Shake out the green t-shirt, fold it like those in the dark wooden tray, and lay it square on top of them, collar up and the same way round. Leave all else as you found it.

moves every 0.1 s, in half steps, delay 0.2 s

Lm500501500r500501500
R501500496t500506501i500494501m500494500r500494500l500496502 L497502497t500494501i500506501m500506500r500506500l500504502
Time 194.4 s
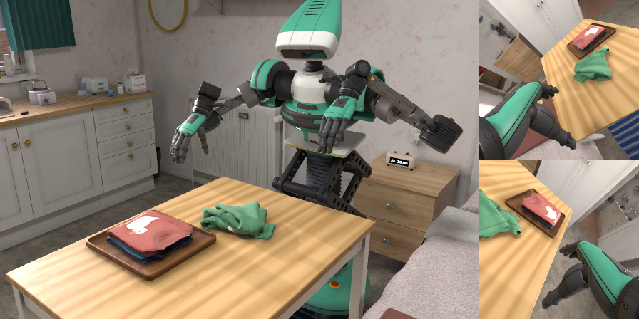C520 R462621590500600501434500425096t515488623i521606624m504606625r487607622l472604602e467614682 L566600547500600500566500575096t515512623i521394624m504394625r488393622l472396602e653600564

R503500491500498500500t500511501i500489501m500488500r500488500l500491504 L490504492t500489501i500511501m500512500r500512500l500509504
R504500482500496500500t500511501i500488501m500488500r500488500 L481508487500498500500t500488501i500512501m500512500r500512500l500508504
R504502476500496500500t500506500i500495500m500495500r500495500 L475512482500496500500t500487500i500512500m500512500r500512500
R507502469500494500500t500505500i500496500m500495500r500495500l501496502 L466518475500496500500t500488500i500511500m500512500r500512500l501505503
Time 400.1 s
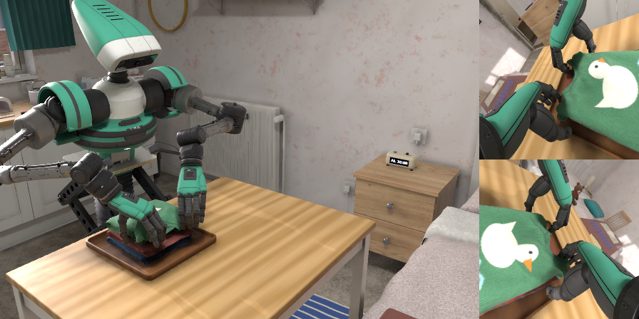C520 R438640486500600500600500502063t515508624i521586625m504586625r488586622l472588609e335601509 L464639512500600500496500600062t515492624i521414625m504415625r488414622l474415610e493597616

R501498498 L504500501
L502498501l500499500
Ll500499500
hold
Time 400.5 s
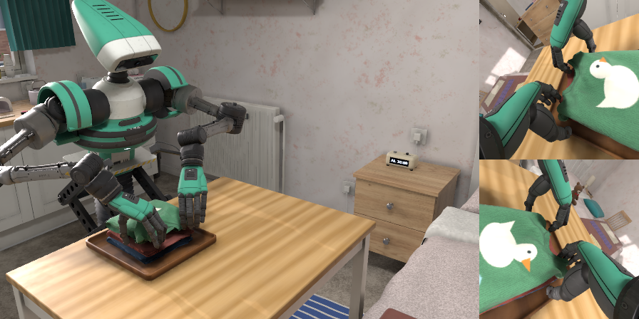C520 R438640485500600500600500502063t515508624i521586625m504586625r488586622l472588609e336601509 L464639511500600500496500600062t515492624i521414625m504415625r488414622l473416611e493597616

Ll500498499
R501498498
R505496493 L507498498
R507494488e508498495 L514494497l500499500
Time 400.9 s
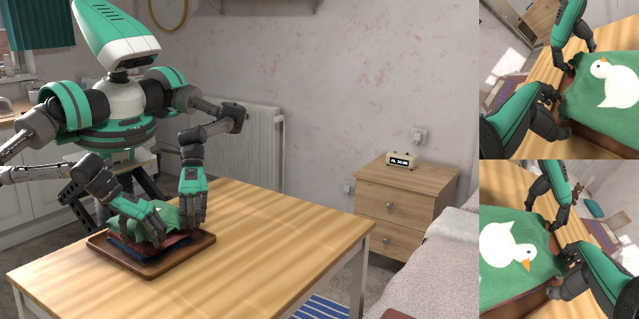C520 R438640485500600500600500502063t515508624i521586625m504586625r488586622l472588609e336601509 L464639511500600500496500600062t515492624i521414625m504415625r488414622l474416611e493597616

R509490480 L522488497l498495498e506486502
R510486472 L526484499
R509474469 L530470498
R505466470 L529464502l500499500
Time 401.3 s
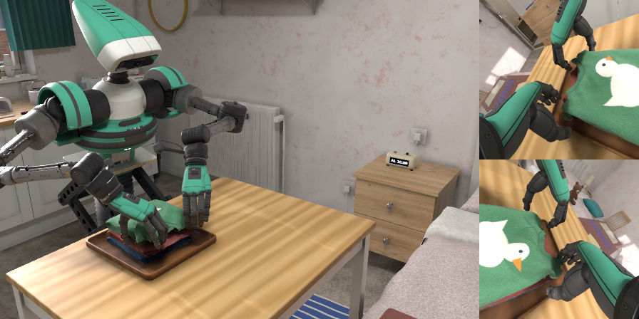C520 R440638482500600500600500502063t515508624i521586625m504586625r488586622l472588609e338601508 L468638511500600500496500600062t515492624i521414625m504415625r488414622l473416611e494596616

R500454470 L528454506
R497450473 L523450508
R493448478 L517448512l500498499
R490450481 L515450516l500498499
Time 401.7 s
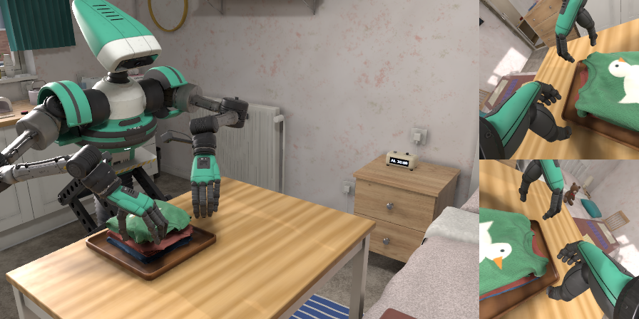C520 R441631476500600500600500502063t515508624i521586625m504586625r488586622l472588609e342601506 L474630511500600499496500600062t515492624i521414625m504415625r488414622l473415610e495592618

R486450484 L514450516
R488450487 L514452516l500499500
R490454488 L512456515l500499500
R491462488 L510464512
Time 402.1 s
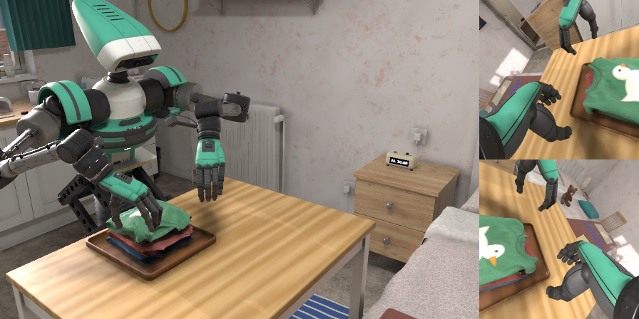C520 R438620472500600500600500502063t515508624i521586625m504586625r488586622l472588609e344599505 L477620514500600499496501600062t515492624i521414625m504415625r488414622l474417611e497588620

R495470492 L505474508l499498499
R496480494 L504480506l499498499e503484503
R496488499 L501488503
Ll500499500
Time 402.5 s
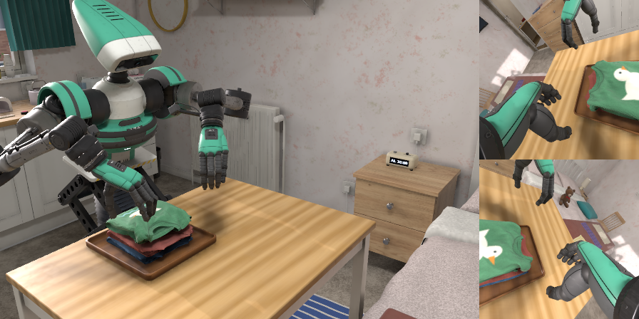C520 R437613470500600500600500502063t515508624i521586625m504586625r488586622l472588609e346597504 L479613516499600500496500600062t515492624i521414625m504415625r488414622l474416611e499585621

Ll499495498
hold
Ll499497499
Lt516492501i501490499m500496501r500499500l499495499
Lt542471495i502472494m500481501r499489500l498495499
Lt554447479i504455482m500457495r498472496l495485494
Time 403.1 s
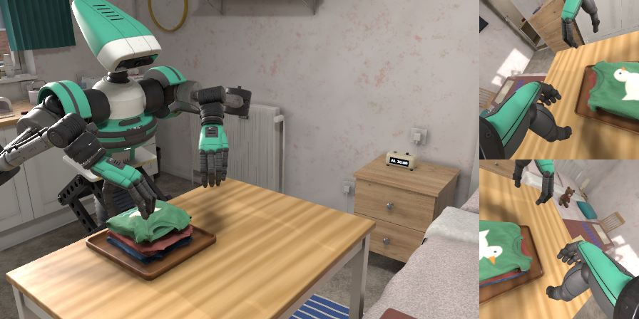C520 R437612470500600500600500502063t515508624i521586625m504586625r488586622l472588609e346596504 L479612516500600500496500600062t515492624i521414625m504415625r488414622l474416611e499584621

Lt539430461i505457476m501448485r496453484l491476488
Lt500428453i503475483m501459482r496457479l490471481
Lt484452467i502489491m501479486r497474484l491474478
Lt485479487i501493493m500490491r498490491l495486486
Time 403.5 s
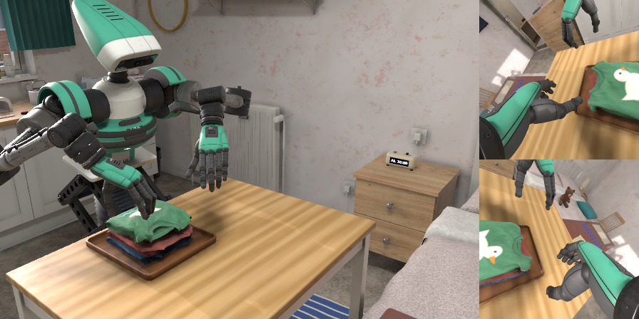C520 R437612470500600500600500502063t515508624i521586625m504586625r488586622l472588609e346596504 L479612516499600500496500600056t572444606i525371611m504374622r486385618l469403606e499584621

Lt490495500m500492492r499494494
L499500502t496499500l499496495
L495502502498502499500l499497496
L490504503496504499500
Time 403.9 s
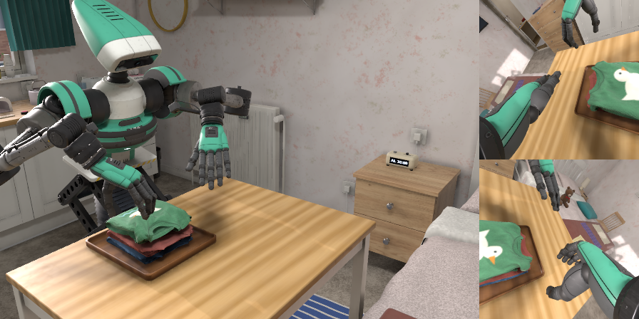C520 R437612470500600500600500502063t515508624i521586625m504586625r488586622l472588609e346596504 L479612516499600500496500600029t558398575i527358598m504350605r483358600l461381590e499584621

L484508503494506500500t493497500
L480510503493508502500t499499500
L471514502491510501500t498499500
L466516505489512500500
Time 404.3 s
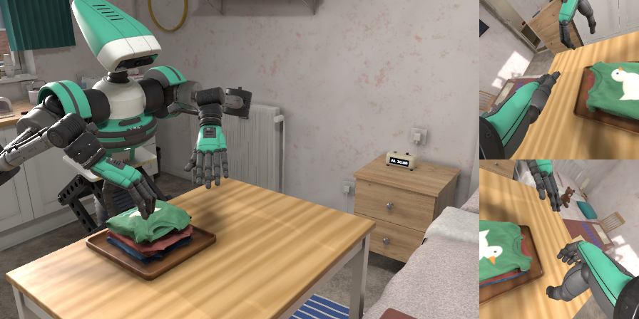C520 R437612470500600500600500502063t515508624i521586625m504586625r488586622l472588609e346596504 L477613517500600497498503600030t555396574i527357597m505347602r482355598l461380589e499585622

L460522505487514502500t501501500
L456524505484514503500
L451528506482516502500
L451528506483516500500t501500500
